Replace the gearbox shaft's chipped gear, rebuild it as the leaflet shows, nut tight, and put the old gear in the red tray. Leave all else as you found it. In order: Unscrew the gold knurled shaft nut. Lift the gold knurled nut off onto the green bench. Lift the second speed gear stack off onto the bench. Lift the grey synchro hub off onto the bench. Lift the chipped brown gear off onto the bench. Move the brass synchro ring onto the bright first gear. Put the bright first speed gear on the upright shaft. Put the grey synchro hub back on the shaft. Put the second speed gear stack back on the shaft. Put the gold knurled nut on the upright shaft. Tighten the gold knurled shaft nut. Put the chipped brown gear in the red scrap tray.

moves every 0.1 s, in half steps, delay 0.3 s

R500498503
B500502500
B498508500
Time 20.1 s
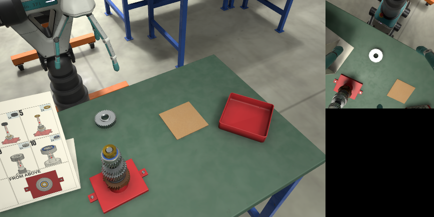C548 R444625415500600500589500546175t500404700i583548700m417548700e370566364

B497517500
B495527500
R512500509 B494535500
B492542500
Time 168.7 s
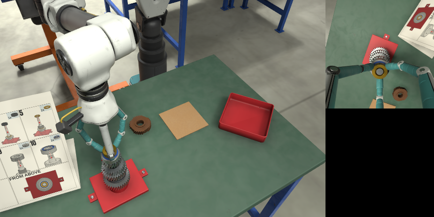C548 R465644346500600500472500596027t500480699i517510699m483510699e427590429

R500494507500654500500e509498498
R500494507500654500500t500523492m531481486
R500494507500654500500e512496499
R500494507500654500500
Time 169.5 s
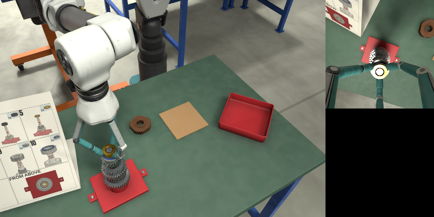C548 R465644346500600500597500522027t500480698i517510699m483510699e426589429

R500494507500654500500e513498497
R500494507500654500500
R502494506500656500500e514496499
R502494506500654500500
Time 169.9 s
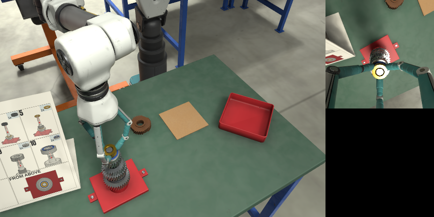C548 R465644346500600500582500443027t500480698i517510699m483510699e426589429

R502494506500654500500e513496500
R502494506500654500500
R502494506499654498500
R502494506499654498500e509496498
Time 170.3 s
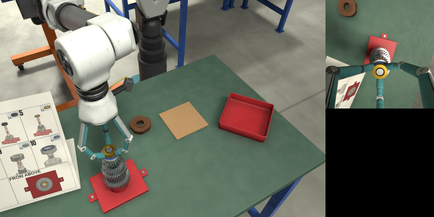C548 R465644346500600500513500401027t500480698i518510699m483510699e427588430

R502494506500654500500
R502494506500654500500
R502494506500656500500e512498499
R501494504500656500500
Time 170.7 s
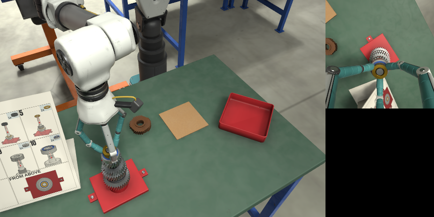C548 R465644346500600500435500424027t500480698i518510699m483510699e426587430

R501494504500654500500e511496501
R501494504500648500500t500517495i476487491m523485490
R501494504500612500500t500506498i492495497m508495497
R501494504498570501500t500499500i501500500m499500500
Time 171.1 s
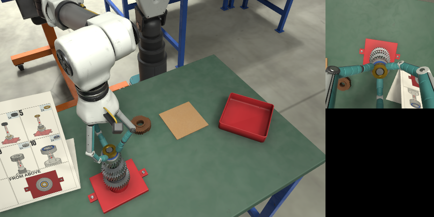C548 R465644346500600500400500497027t500480698i518510699m484510699e427586430

R501494504498534501500t500499500i501501500m499501500
Rt500499500i501501500m499501500
R499496506t500498500i501501500m498500500
Rt500497500i502502500m498501500
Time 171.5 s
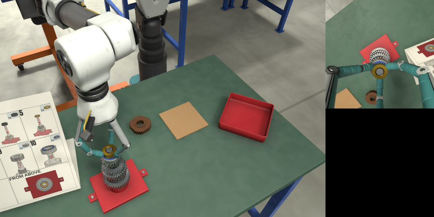C548 R465644346500600500419500559029t500479699i519510699m483511699e427586430

hold
Rt500499500m497502500
Rt500499500
Ri501500500
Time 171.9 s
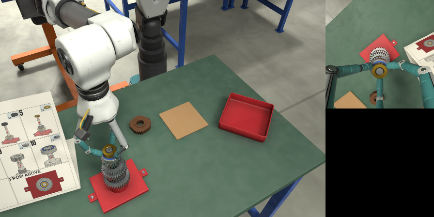C548 R465643346500600500423500564034t500476699i521512699m480512700e427585430

R501498504t500499501m499500500
R501500504
hold
hold
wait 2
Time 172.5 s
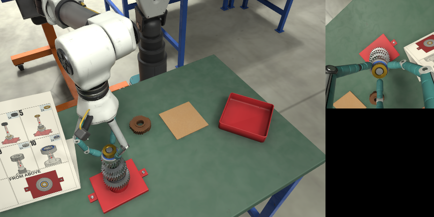C548 R465644346500600500423500564040t500474700i523513699m477513700e427586430

R501496504500454500500
R502496503500408500500e512502499
R502496503500370500500
R502496503500354500500
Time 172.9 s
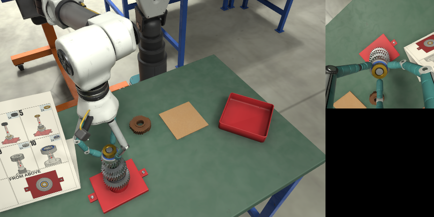C548 R465644346500600500422500563040t500474700i523513699m477513700e427586430

R501496504500348500500
R501498504500346500500e506508498
R499498506500346500500
R501496504500346500500
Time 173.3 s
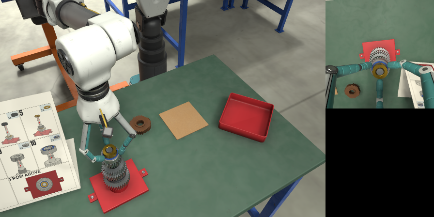C548 R465644346500600500400500502040t500474700i523513699m477513700e427586430

R501496504500346500500
R501496504500346500500e509506498
R499498506500346500500
R501496504500346500500
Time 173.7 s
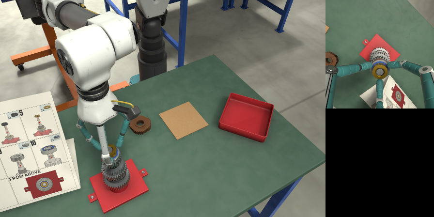C548 R465644346500600500431500427040t500474700i523513699m477513700e427587430

R501496504500346500500
R501498504500346500500e512506496
R501498504498346501500
R501496504498354501500t500504500i498499500m503498500
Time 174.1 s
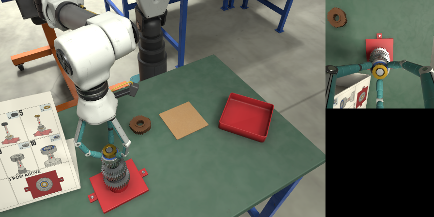C548 R465644346500600500508500400040t500474700i523513699m477513700e427588430

R501496504498388501500t500506500i496498500m505497500
R501498504500430500500t500506500i496498500
Rt500506500i496498500m505497500
Rt500501500i496498500m501500500
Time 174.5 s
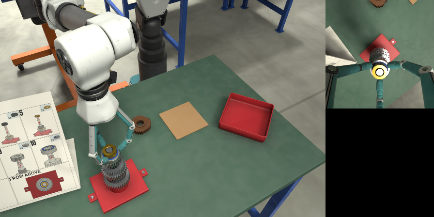C548 R465644346500600500578500437037t500476700i522512699m479512700e426589429

Rt500502499i499500500m502500499
Rt500510497i490494497m512494496
Rt500518494i482489493m521489492
hold
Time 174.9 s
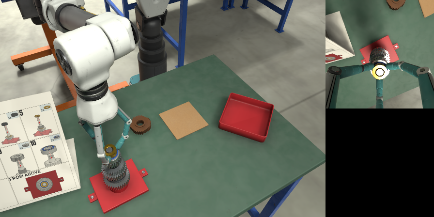C548 R465644346500600500589500455031t500479700i518511700m480511700e426589429

R502496503500506500500t500516495i483489493m520489493
R502496503500544500500t500515495
R502496503500586500500e512496499
R502496506500622500500t500516495i481489493m520488493
R502496506500638500500i481491493m518488493
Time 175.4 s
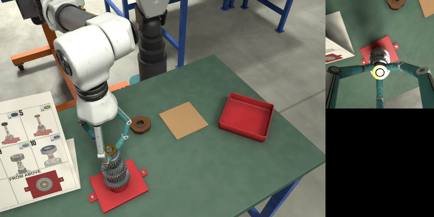C548 R465644346500600500589500454028t500481699i517511699m482510699e427589429

R501496504500646500500t500515495e508494501
R501496504500648500500m518487493
R501496504500648500500
R501496504500644500500
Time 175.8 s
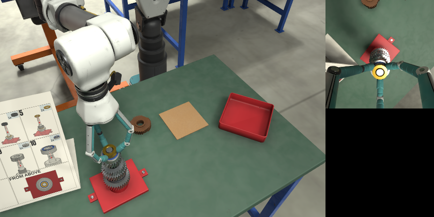C548 R465644346500600500553500415028t500481699i518510699m482511699e427589429

R501496504500622500500
R501496504500598500500
R501496504500578500500e508498501
R501496504500566500500
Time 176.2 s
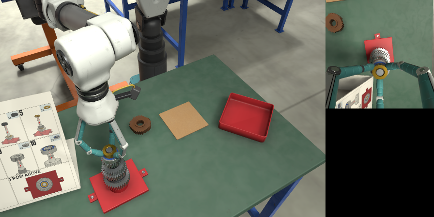C548 R465644346500600500477500403028t500481699i518510699m482510699e427588430

R501496504500562500500t500516495i479490492m518486492
R501496504500562500500t500518494i476490491m520483491
R501496504500562500500t500520493i473490489m521481490
R501496504500558500500t500521493i471490489m522479490
